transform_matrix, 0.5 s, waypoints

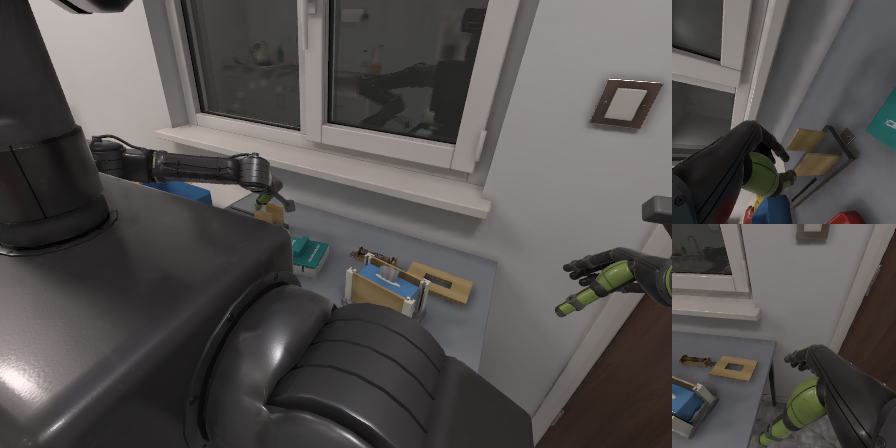R 437 -427 204, 13 56 -82, 98 -22 1, 96, tips 15 -12 123, 21 106 124, 4 106 125, -13 107 122, -28 104 102. L 579 277 109, 12 55 -83, -99 3 -12, 5, tips 15 -32 124, 15 -61 125, 6 -44 74, -10 -41 66, -21 -39 59. Base. Camera -67 -248 541, 78 35 -52, 43 -90 3
right matrix: 0.178 0.975 0.133 0.437 0.798 -0.222 0.560 -0.427 0.576 0.007 -0.818 0.204; gripper: 0.096; thumb: 0.015 -0.012 0.123; index: 0.021 0.106 0.124; middle: 0.004 0.106 0.125; ring: -0.013 0.107 0.122; little: -0.028 0.104 0.102
left matrix: 0.038 -0.992 0.119 0.579 -0.836 0.034 0.547 0.277 -0.547 -0.120 -0.828 0.109; gripper: 0.005; thumb: 0.015 -0.032 0.124; index: 0.015 -0.061 0.125; middle: 0.006 -0.044 0.074; ring: -0.010 -0.041 0.066; little: -0.021 -0.039 0.059
base: 0.000 0.000 0.000

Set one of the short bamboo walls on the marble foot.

right matrix: 0.178 0.975 0.133 0.437 0.798 -0.222 0.560 -0.427 0.576 0.007 -0.817 0.204
left matrix: 0.044 -0.993 0.113 0.579 -0.835 0.025 0.549 0.278 -0.548 -0.119 -0.828 0.088; gripper: 0.000; thumb: 0.015 -0.042 0.125; index: 0.016 -0.053 0.125; middle: 0.006 -0.044 0.073; ring: -0.010 -0.041 0.065
